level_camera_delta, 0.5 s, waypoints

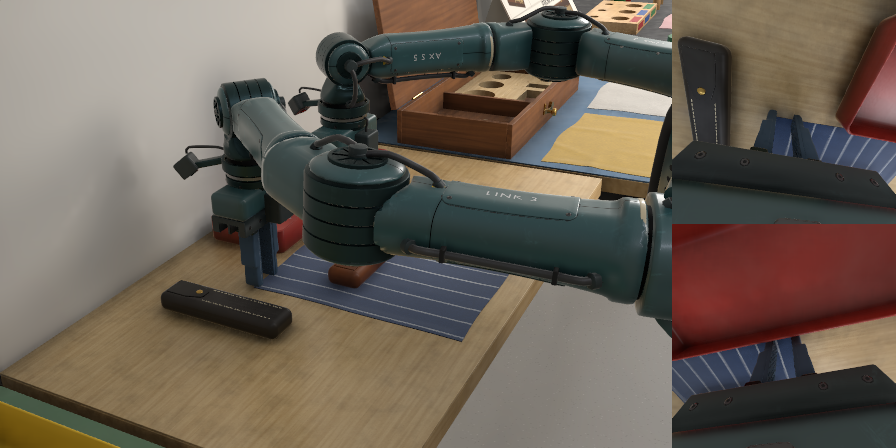R -4 492 1103, -1 100 -1, 48 1 87, 22. L -110 497 923, 0 100 0, 49 -1 87, 22. Base. Camera 513, -2 43 90, 100 4 0

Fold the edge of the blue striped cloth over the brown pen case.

R500511502500499500500 L499509499 B500500500
